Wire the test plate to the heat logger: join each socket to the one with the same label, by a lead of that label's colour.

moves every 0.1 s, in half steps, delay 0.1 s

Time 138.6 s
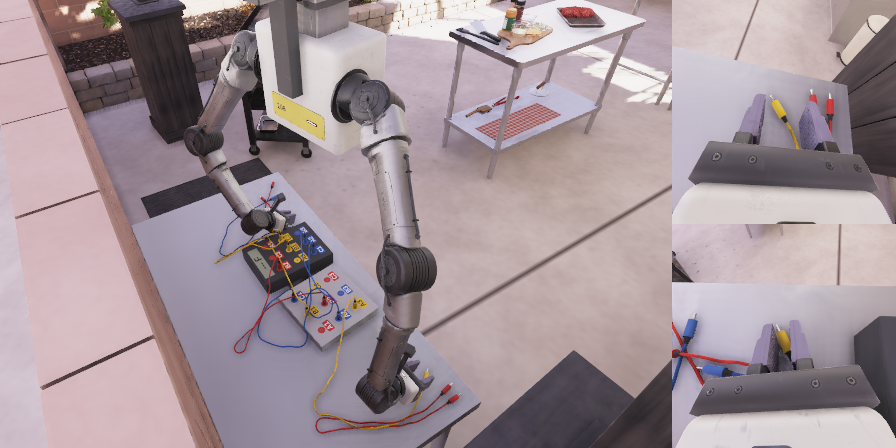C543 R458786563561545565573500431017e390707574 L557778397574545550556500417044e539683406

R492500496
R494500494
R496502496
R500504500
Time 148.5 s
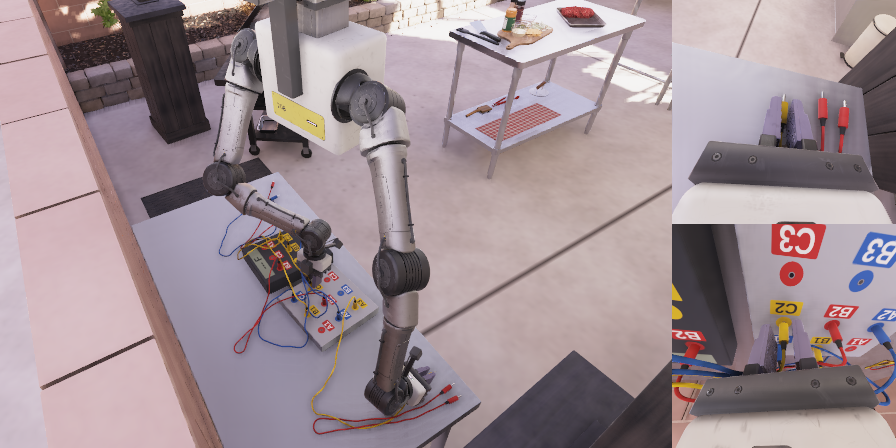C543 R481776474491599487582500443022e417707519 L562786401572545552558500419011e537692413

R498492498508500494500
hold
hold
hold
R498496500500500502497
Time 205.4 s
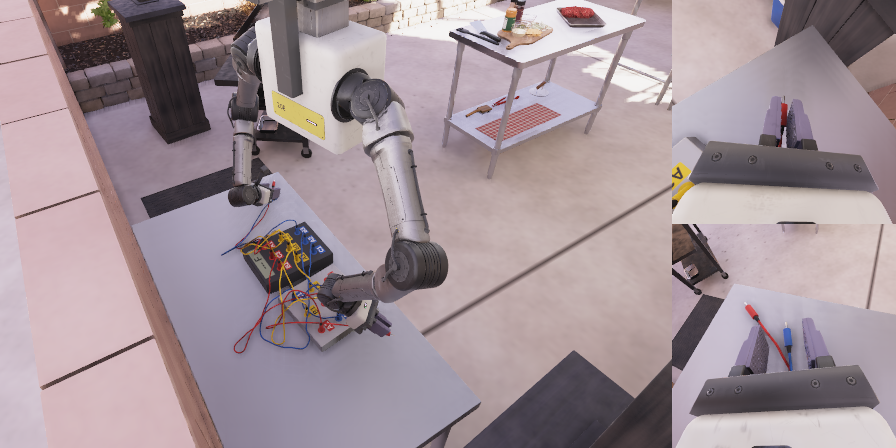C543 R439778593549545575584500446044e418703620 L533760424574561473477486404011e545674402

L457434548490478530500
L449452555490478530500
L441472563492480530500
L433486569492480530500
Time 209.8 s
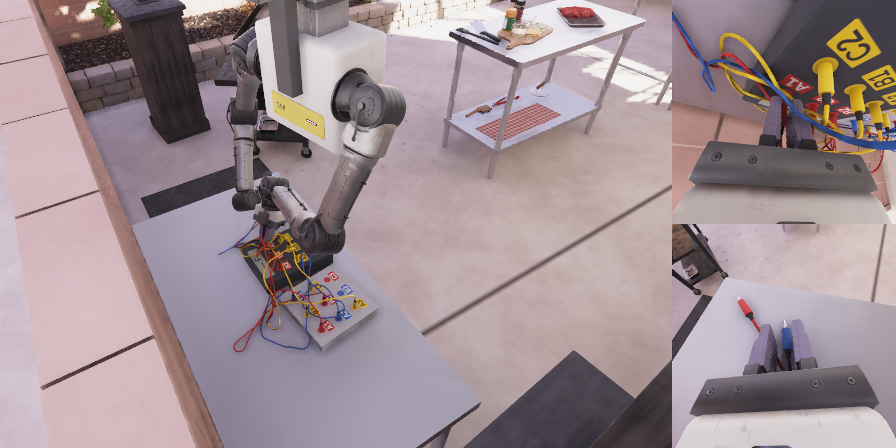C543 R441786595548545575584501446022e418705616 L441770517476589461585500448011e492716465

L500506496
L500506498
L500508498
L500508500
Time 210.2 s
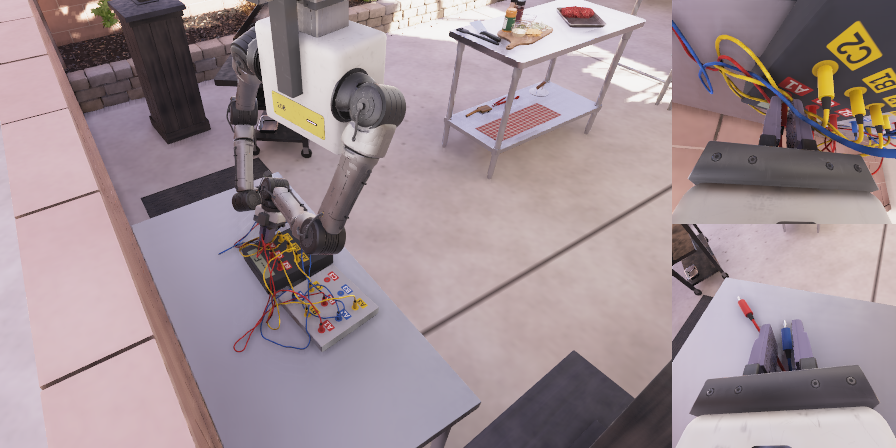C543 R441786595548545575584501446022e418705616 L441771517476589461585500448011e492716465

L500508498
hold
hold
R504506498
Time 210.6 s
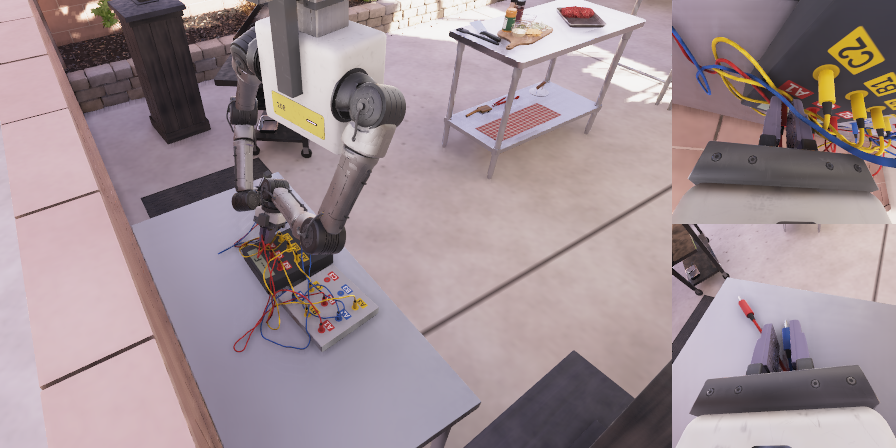C543 R440786596548545576584502446013e418705616 L440772516476589461585500448011e492716465

L502504498
hold
hold
L502510500
L502516500
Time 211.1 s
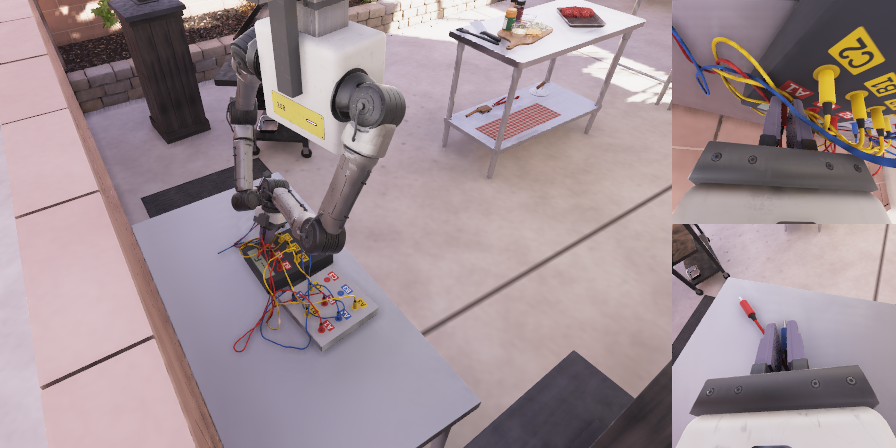C543 R440786596548545576584502446011e418705616 L440773516476589461585500448011e492716465

L504516502
L504518502
L506522504504502498500
L506524504
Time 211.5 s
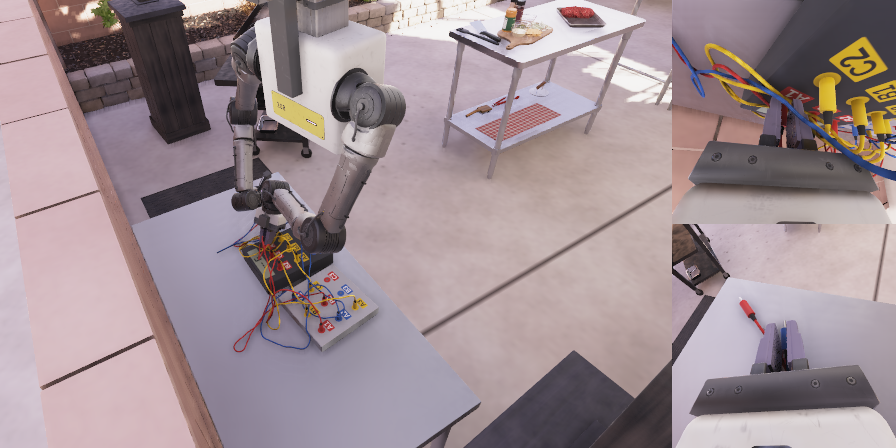C543 R440786596548545576584502446011e418705616 L440774517476588460586500448011e492716467

L506522504
hold
L504512500
L502502498
L502500498
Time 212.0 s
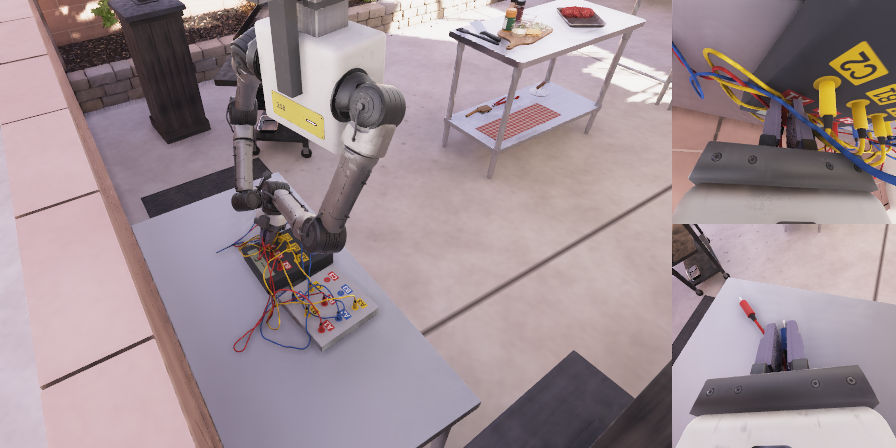C543 R440786596548545576584501446011e418705617 L440775517476589461585500448011e493716466

hold
hold
L502500498500500500515
hold
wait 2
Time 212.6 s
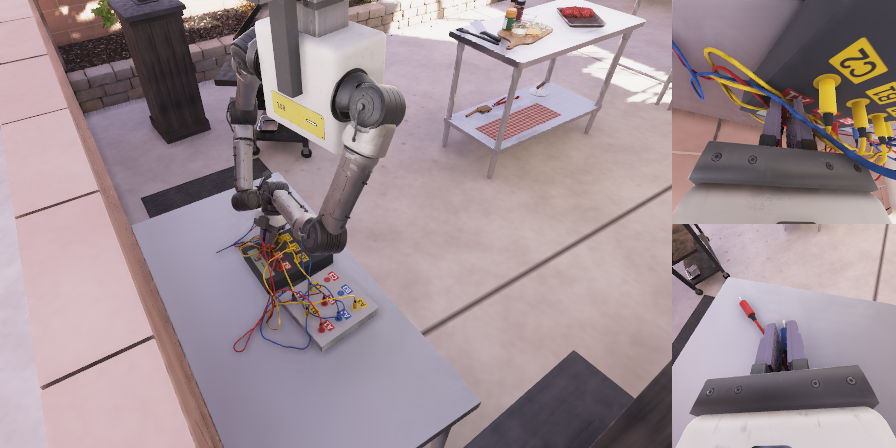C543 R440786596548545576584501446011e418705617 L440775517477590462585500448011e493716466

hold
hold
hold
hold
R508486494496500498500 L508484502e494498494
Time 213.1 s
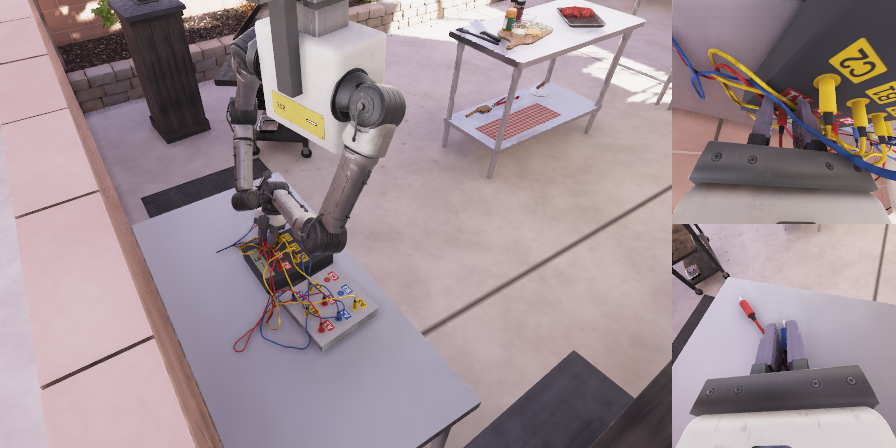C543 R440786596548545576584501446011e418705617 L440774517477590462585500448026e493716466

R510464490492498500500 L516464504498500500518e496498490
R510444486490496502500e482470530 L526446500e506498482
R510430482486494504500e464462528 L536436492e514496470
R516420472480494504500e466460528 L546432473500500500500e523496456
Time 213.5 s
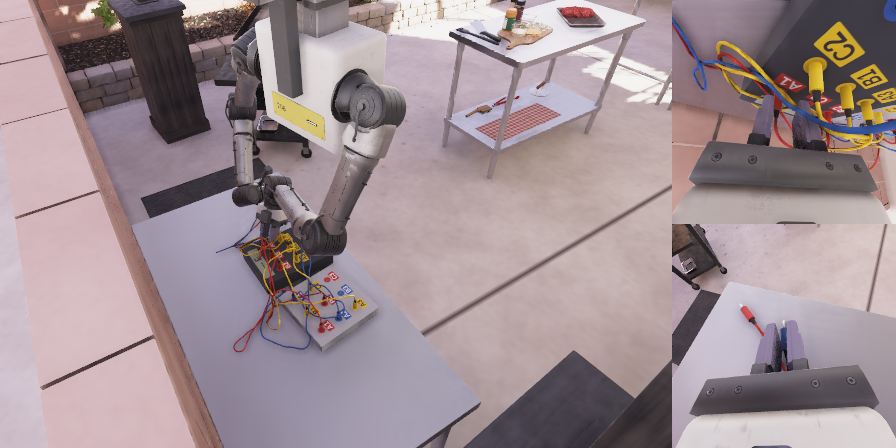C543 R442778594546549574585499447011e415702621 L444767517477589461585500448029e493716463

R520412464476492504500 L555438455e531494442
R522412458474490504500 L561452445e539492436
R525420452472490506500e472480504 L565466437e547490433
R531434444470490506500e478498490 L569480431e557486429
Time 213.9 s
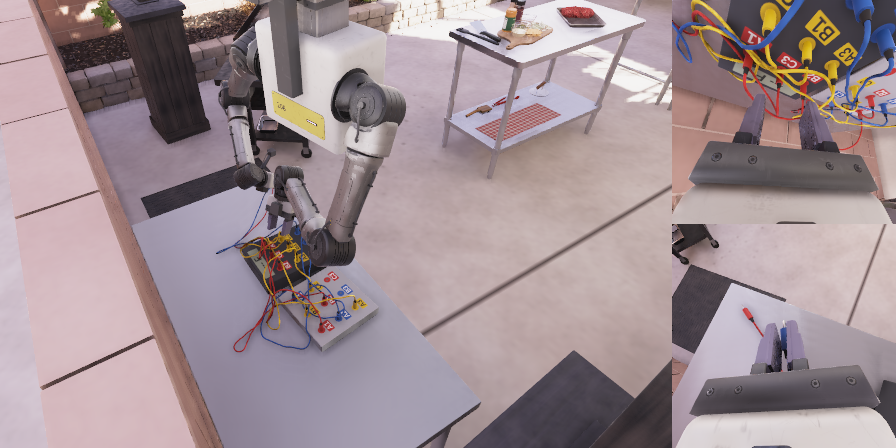C543 R446758585539565565589492455011e408693626 L457753507476589462585500448044e502714448

R535450432470490506500e502520480 L571490427e565480427
R543470421470488506500 L573496427e569474427
R545488411470488508500 L575500427e573468427
R547498405470490508500 L573502425e577460429
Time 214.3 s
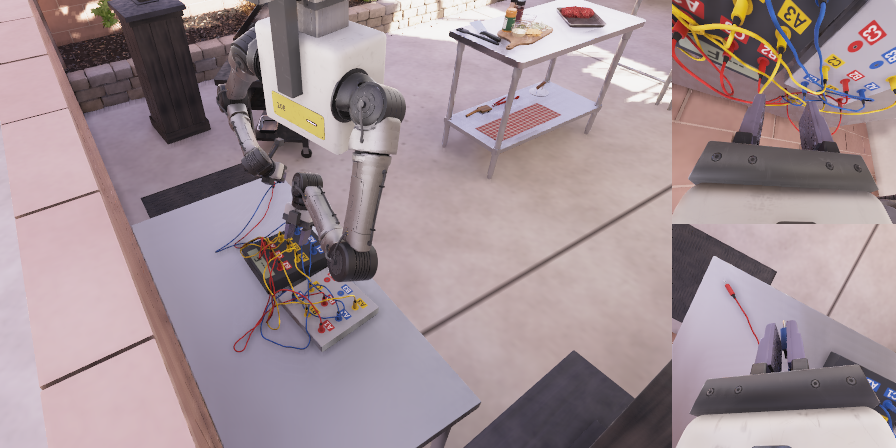C543 R454748569530581551593487465011e412701619 L473751491476589462585500448044e517708431

R549504403468490506500 L573500425e579454431
R549506401468488506500 L573500427e581446435
R549506401468488508500 L573500427e583440439
R549504401468490508500 L573500427e587432445
